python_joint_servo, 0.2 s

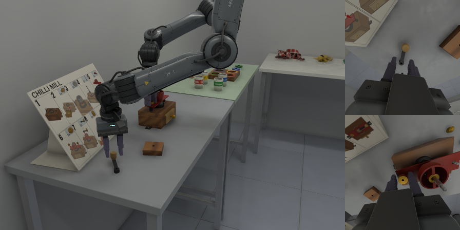R joints 34 -9 -58 45 -54 -60 110, 415 80 115, 1 0 -100, -9 -100 0, 33. L joints -2 9 25 72 -30 -72 -44, 364 436 62, 0 0 -100, -74 -68 0, 34. Torso joints 743. Base. Camera -202 1199 581, 38 -84 -38, -91 -42 0
right.servo_j([0.599, -0.153, -1.009, 0.786, -0.940, -1.048, 1.920])
right.gripper.move(0.033)
left.servo_j([-0.030, 0.157, 0.443, 1.250, -0.517, -1.250, -0.776])
left.gripper.move(0.034)
torso.move(0.743)
base.move(0.000, 0.000, 0.000)

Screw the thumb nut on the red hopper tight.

right.servo_j([0.682, -0.162, -1.148, 0.728, -1.016, -0.910, 1.585])
left.servo_j([-0.029, 0.158, 0.442, 1.248, -0.516, -1.248, -0.777])
